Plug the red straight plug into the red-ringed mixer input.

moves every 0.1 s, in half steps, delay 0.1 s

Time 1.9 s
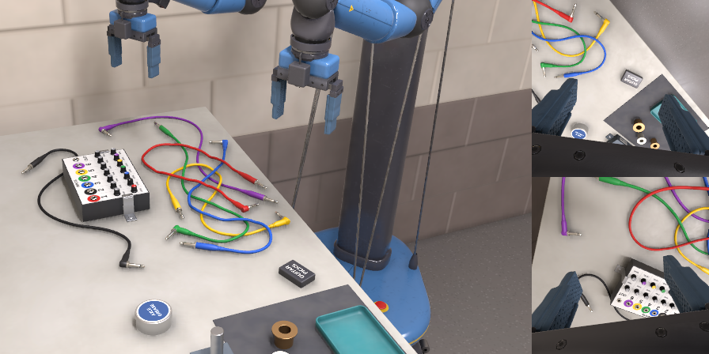C531 R437659631500600500587500451094e498625676 L527642541500600500587500451094e578606598

hold
R500504500 L500504500
R500516500e500516500 L500516500e500516500
R500532500e500534500 L500532502e500534500
R500544500e500542500 L500544500e500544502
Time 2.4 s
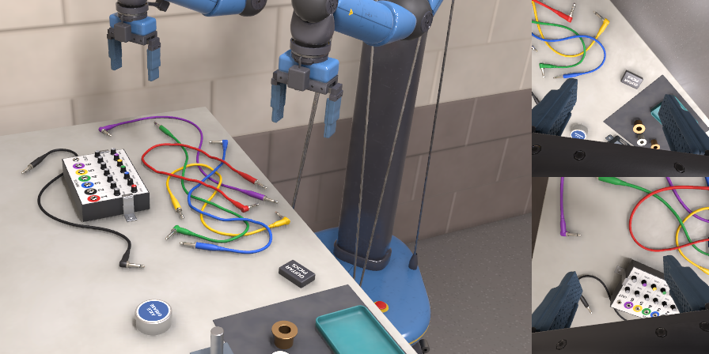C531 R437663631500600500587500451094e498628676 L527646541500600500587500451094e578610598

R500550500e502542501 L500552498e502544501
R500546500e502542501 L500546500e500542502
R500540500e500540500 L500540502e500540500
R500536502e500540500 L500536502e500540500
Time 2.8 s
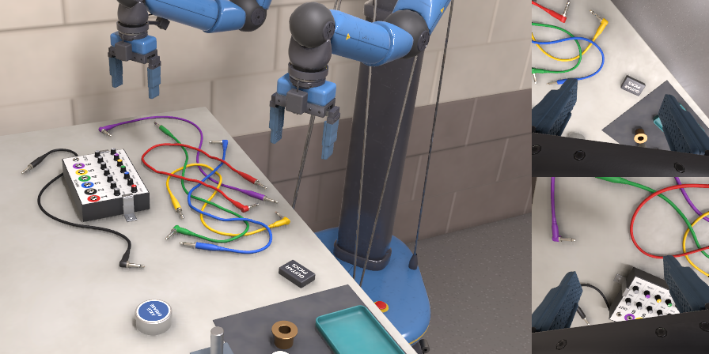C531 R437673631500600500587500451094e498638677 L527656541500600500587500451094e578620598

R502538501e500540500 L500538502e500540500
R502538500e500540500 L500538500e500540500
R500536500e500540498 L500536500e500538498
R500528500e498538499 L502526500e500538498
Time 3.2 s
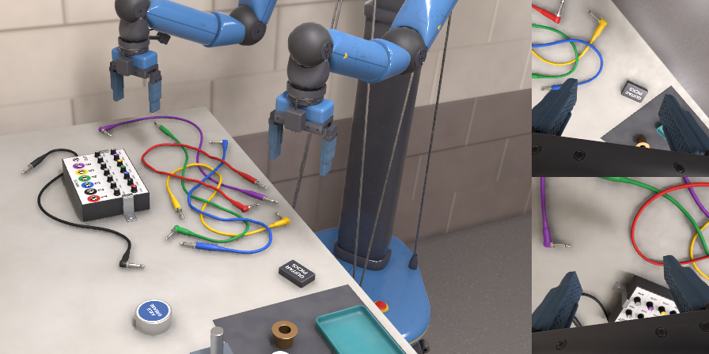C531 R437682631500600500587500451094e498647677 L527665541500600500587500451094e578629598

R500512500e498524499 L500512500e500522498
L500502500
hold
hold
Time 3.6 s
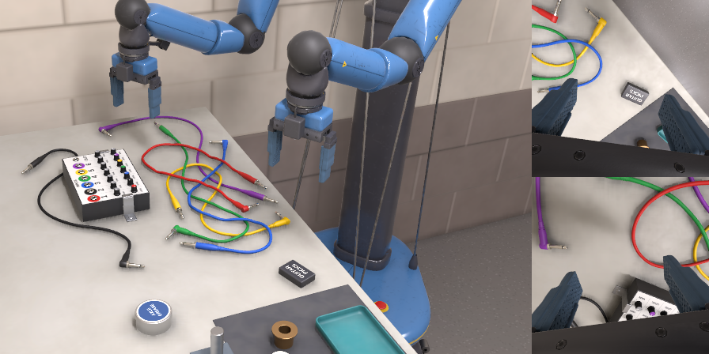C531 R437683631500600500587500451094e497650676 L527666541500600500587500451094e578631598

hold
R509506496497508497460
R520512489495516495460
R529514483492524492460
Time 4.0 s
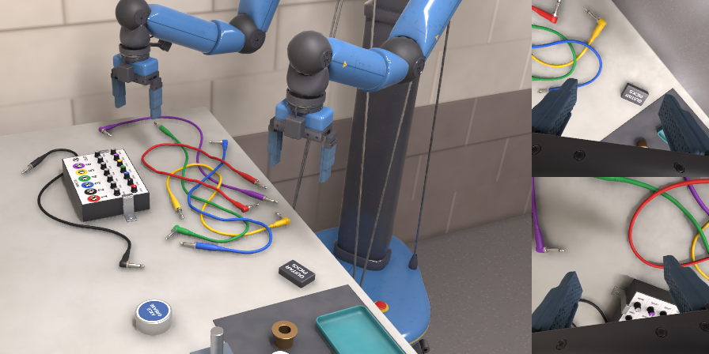C531 R439685629502600498584497446094e499650677 L527667541500600500587500451094e578631598

R540512478489530488500
R551510474488538482500
R560508467485544479460
R564504466484546477500
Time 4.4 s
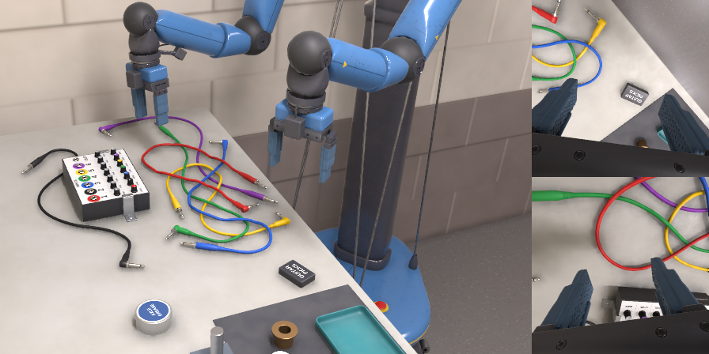C531 R450687623512598487564482425054e503652679 L527667541500600500587500451094e578631598

R564500468487546472500
R567496470491546469500
R567494472493544469500
R566494474494542466500
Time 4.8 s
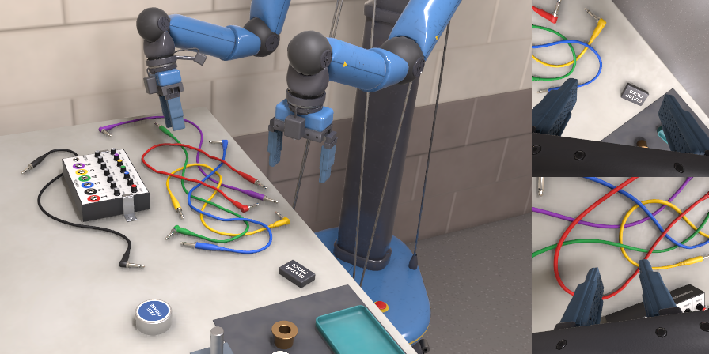C531 R465687616526593473529466411043e508654682 L527667541500600500587500451094e578631598

R568494476498542464500
R569494478501540463500
R567498480503538462500
R565502481507536461500
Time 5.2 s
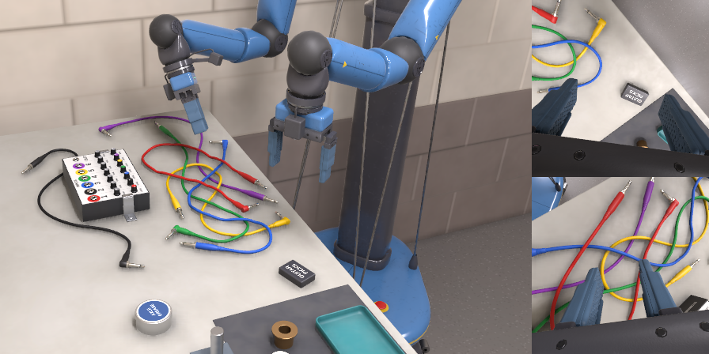C531 R480686611540583463490464407043e513655686 L527667541500600500587500451094e578631598

R563506481509536459500
R561514481509536459500
R562520483511534458500
R560526484509532461500
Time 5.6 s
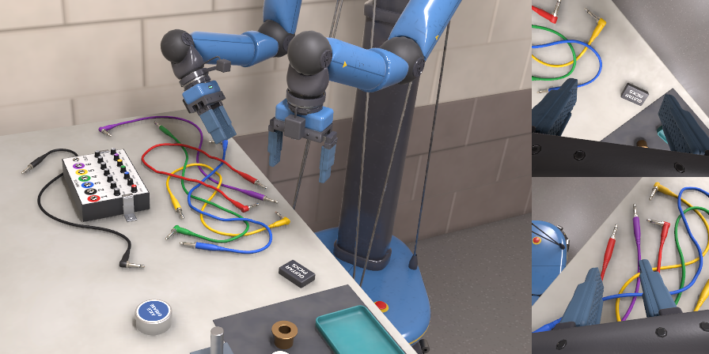C531 R494689607554572456455480413043e518656690 L527667541500600500587500451094e578631598

R552530486506532464500
R543530490505530470500
R531526493503524477500
R519518495500518484500
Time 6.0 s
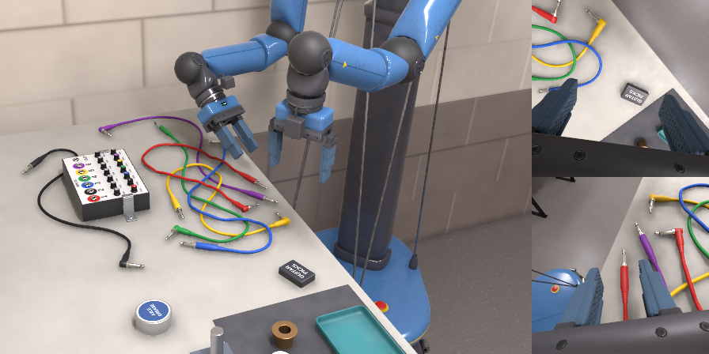C531 R504695604559560446434496425043e523656695 L527667541500600500587500451094e578631598

R512514499500512490500
R506506499
R502502500500502498500
hold
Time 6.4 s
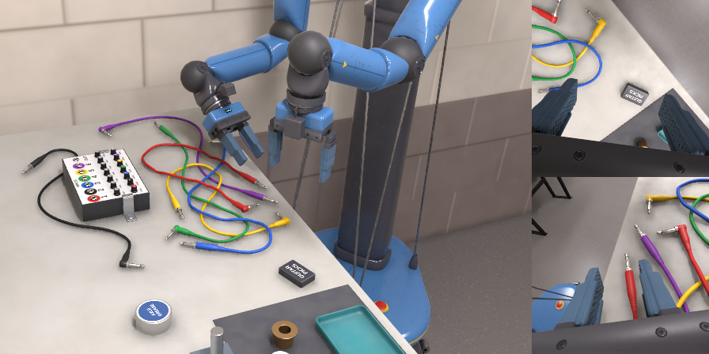C531 R506697604559557443430500428043e525657696 L527667541500600500587500451094e578631598

hold
R501508494500500502481
R501518487
R501528487500500500500
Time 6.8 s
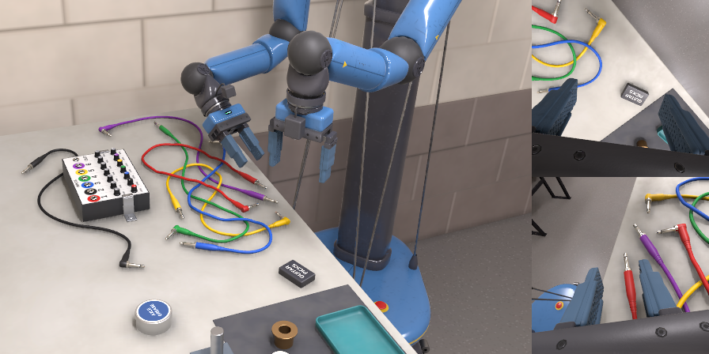C531 R506699603558558443430500429037e524657696 L527667541500600500587500451094e578631598

R500536490
R499534494
R500526498
R500516500
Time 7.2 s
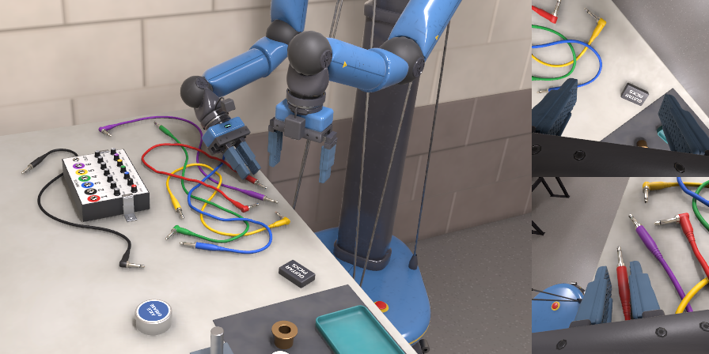C531 R506707601559557443430500429024e523656694 L527667541500600500587500451094e578631598

R500510502
hold
hold
hold
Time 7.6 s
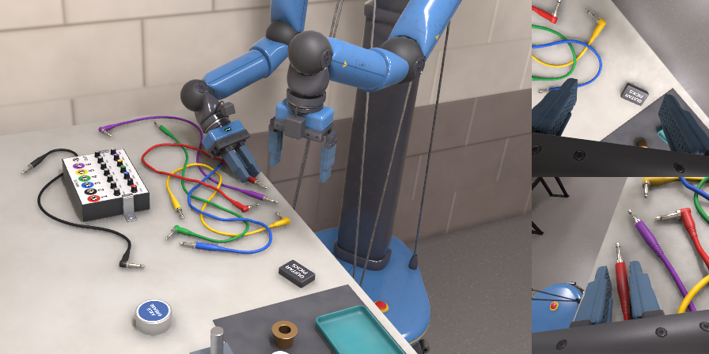C531 R506707601559557442430500429024e522656694 L527667541500600500587500451094e578631598

R500502500500500500476
hold
hold
hold
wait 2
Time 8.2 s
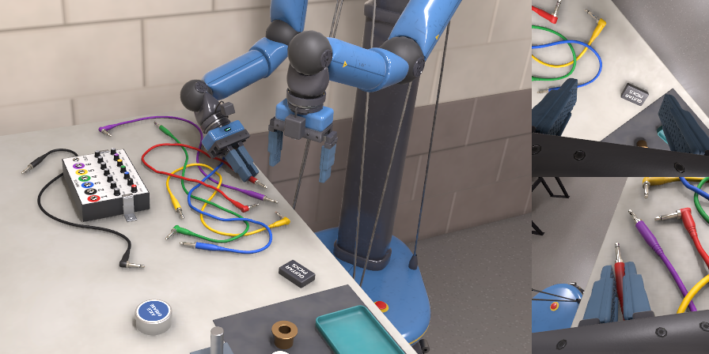C531 R506707601559557442430500429012e522656694 L527666541500600500587500451094e578631598

hold
R498492499
R497478497503500503500
R492458494505500505500
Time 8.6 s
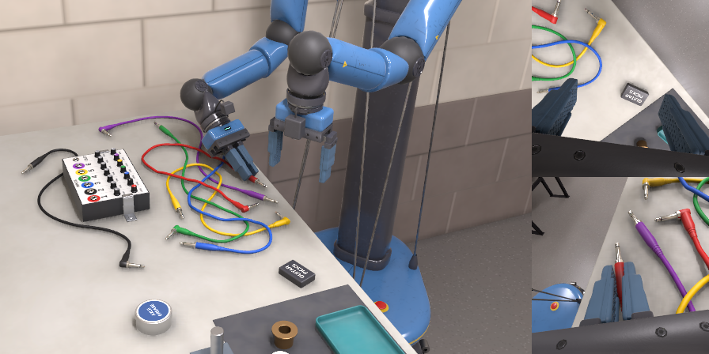C531 R505704601558559443430500429011e523656694 L527667541500600500587500451094e578631598

R488448491506500507500
R483450490508500508500
R483462490508500508500
R490480492505500505500
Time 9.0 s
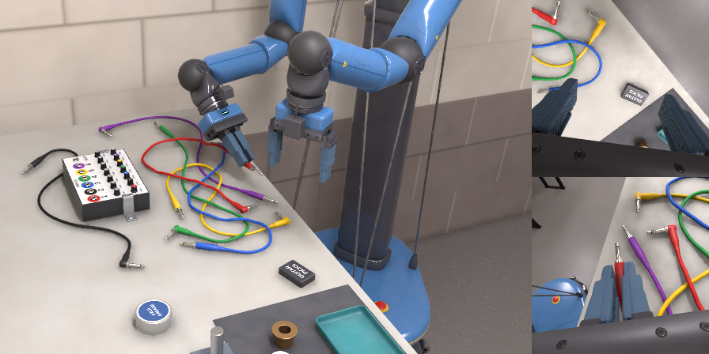C531 R502695599554565446430500429011e521656692 L527666541500600500587500451094e578631598

R497494497
R500498500
hold
hold
hold
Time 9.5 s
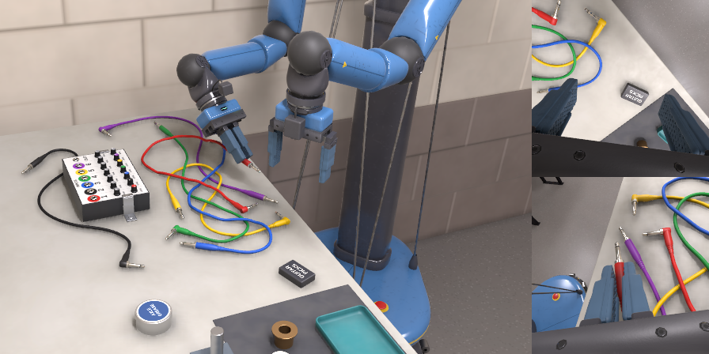C531 R502694598554565447430500429011e521656691 L527667541500600500587500451094e578631598

hold
R492484494501498504500
R485466487500496510500
R468456479498492519500
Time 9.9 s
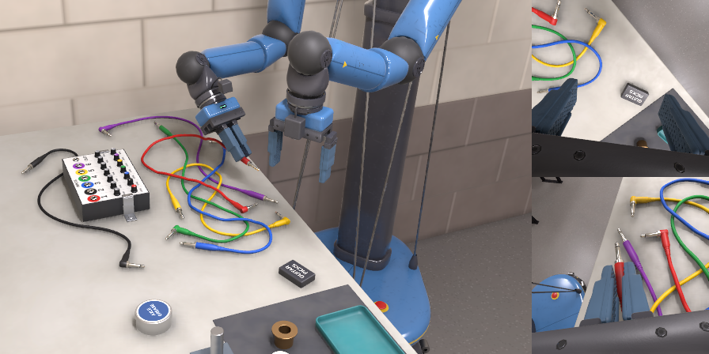C531 R500691597552567448431498428011e519656690 L527667541500600500587500451094e578631598

R449456469499488529500
R430462457500484543500
R416472450502482551500
R410478449502482553500
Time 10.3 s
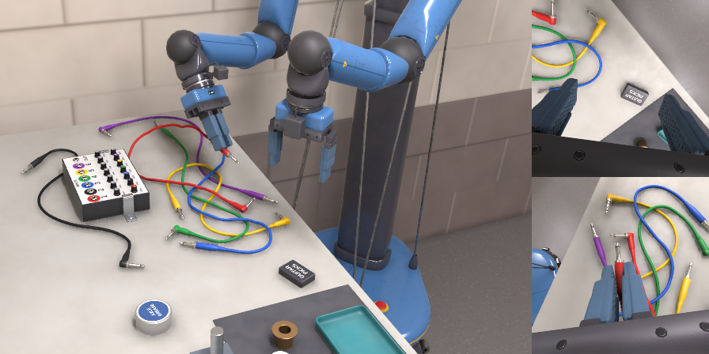C531 R485683588536581453444478420011e511653678 L527667541500600500587500451094e578631598

R408480450503482555500
R408482452505480556500
R409482456507478554500
R412480457510478553500
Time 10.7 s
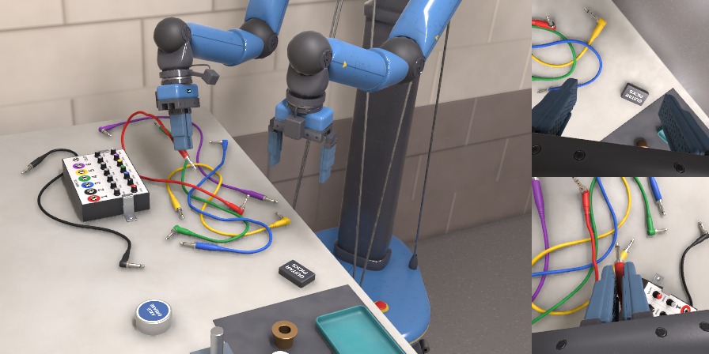C531 R465679577507591459470463412011e503648665 L527667541500600500587500451094e578631598

R414480459512478553500
R417480462516476552500
R420480465518474549500
R424480466520474549500
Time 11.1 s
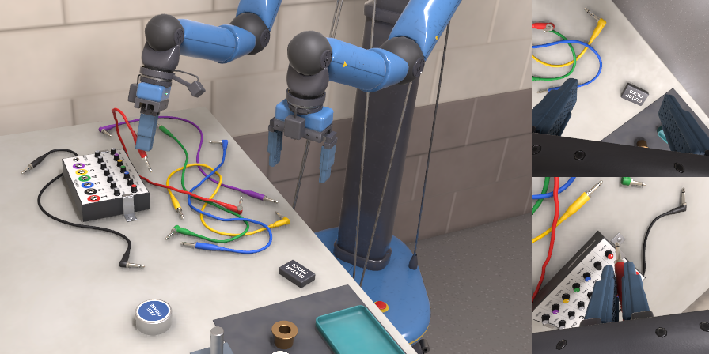C531 R446674568478592469501468405011e499640653 L527667541500600500587500451094e578631598

R431486469522474548500
R440496471523474544500
R447508474524474540500
R463528482519478530500
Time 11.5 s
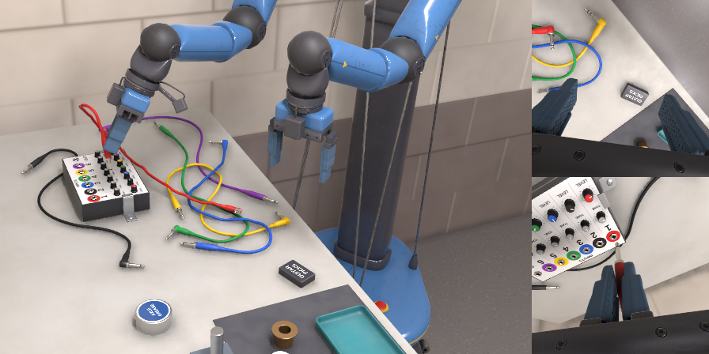C531 R432673561453586478528490404011e497634644 L527667541500600500587500451094e578631598

R477546491513484522500
R491546498507492513500
R500534502
R503518503500498500500
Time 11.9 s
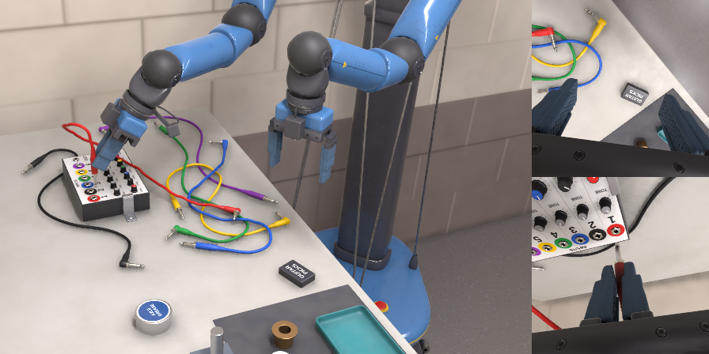C531 R429682560446582480535500406011e497633643 L527667541500600500587500451094e578631598

R500506502
hold
hold
hold
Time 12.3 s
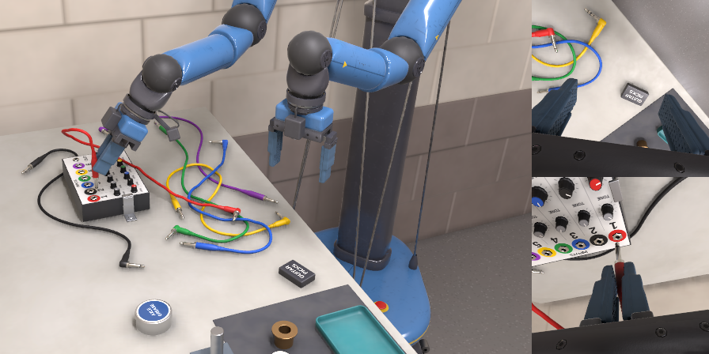C531 R429683560446582479536500407011e497633643 L527667541500600500587500451094e578631598

hold
hold
R495506497
R490512494499500502500
R493510496
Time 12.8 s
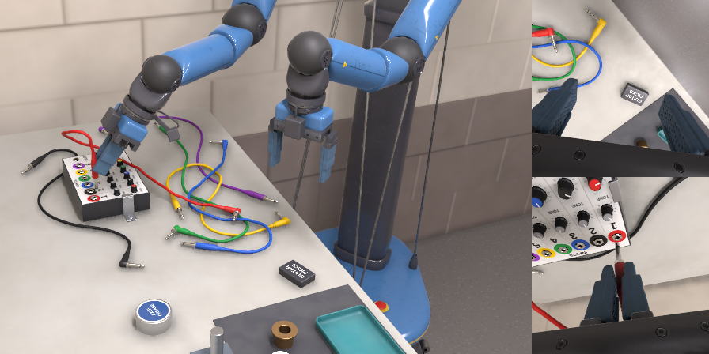C531 R428684560446582479536500407011e496632642 L527667541500600500587500451094e578631598

R498508499
R500508500
R500508502
R500510502
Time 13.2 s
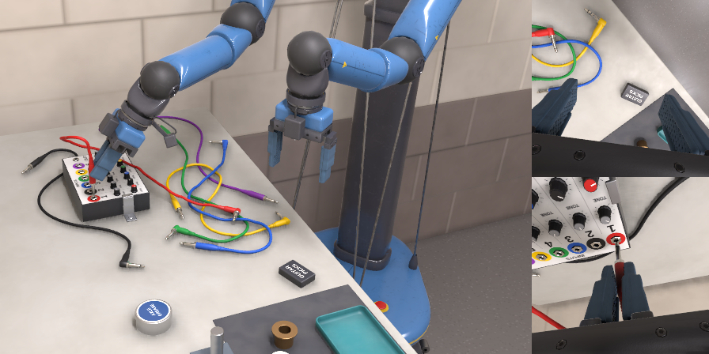C531 R427686559446581479536500407011e496632642 L527667541500600500587500451094e578631598

R500514500
R500518500
R502520500
R502522500
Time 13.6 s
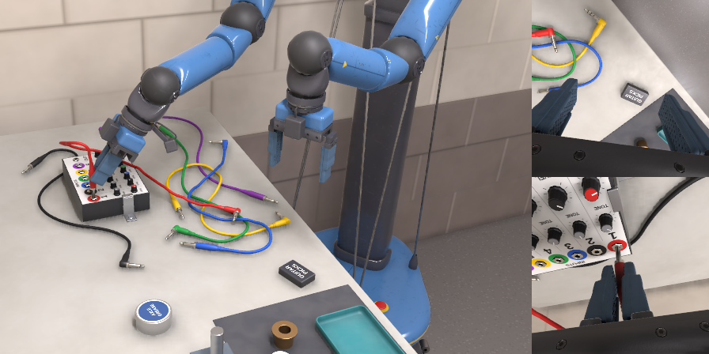C531 R427689560446581479536500407011e496631642 L527667541500600500587500451094e578631598

R500528500
R500530500
R500534502
R500536502
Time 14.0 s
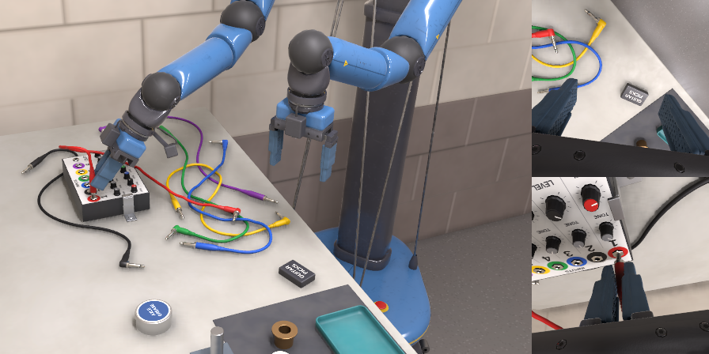C531 R427692560444580478536500407011e496631641 L528666541500600500587500451094e578631598

R500534502
R502528501
R502524501
hold
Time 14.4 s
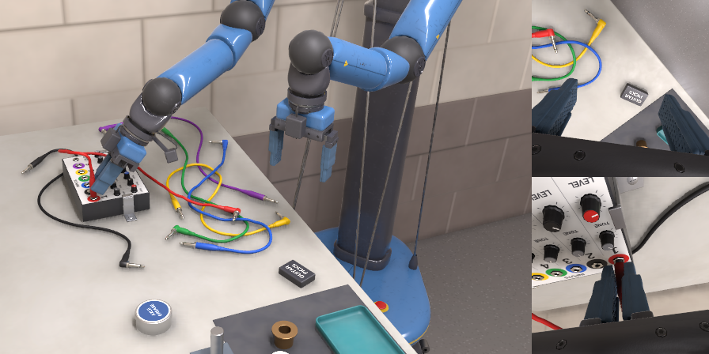C531 R427694559444580478536500407011e496630641 L528666541500600500587500451094e578631598

hold
R502516501
R502510501
R502502501
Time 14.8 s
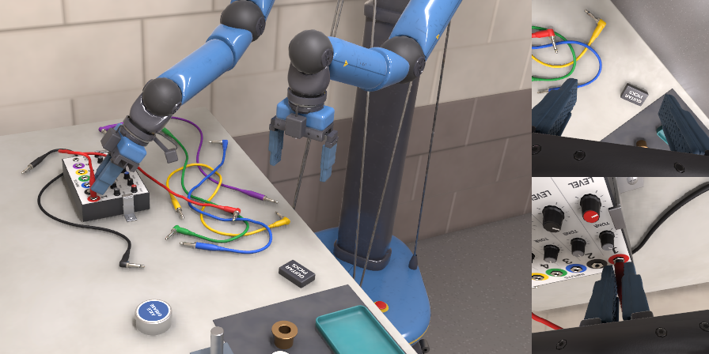C531 R427694559444580479536500407011e496631641 L527667541500600500587500451094e578631598

R502496501
R502494501
hold
hold
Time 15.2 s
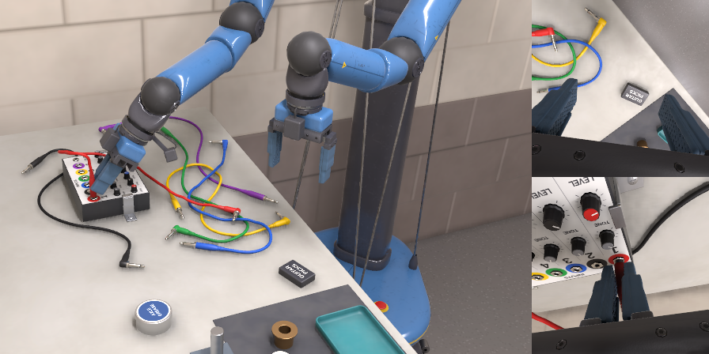C531 R427694559445581479536500407011e496631642 L527667541500600500587500451094e578631598

R502496500502500500519
hold
R502498501
hold
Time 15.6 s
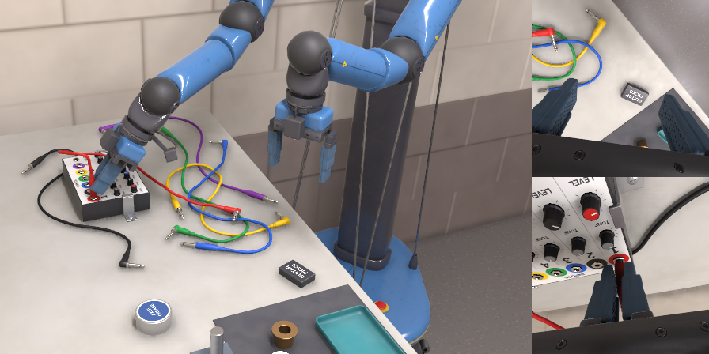C531 R427694559445581479536500407011e496631641 L527667541500600500587500451094e578631598

R502500501
hold
R502498501
R507494503
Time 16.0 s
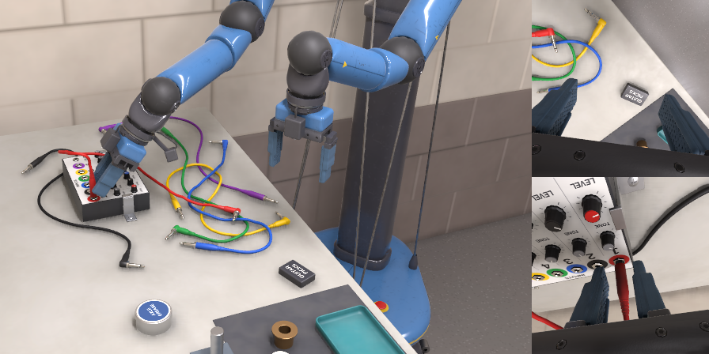C531 R427694560445581479536500407030e496631641 L527667541500600500587500451094e578631598

R514486505
R523476509
R534462515
R543454519
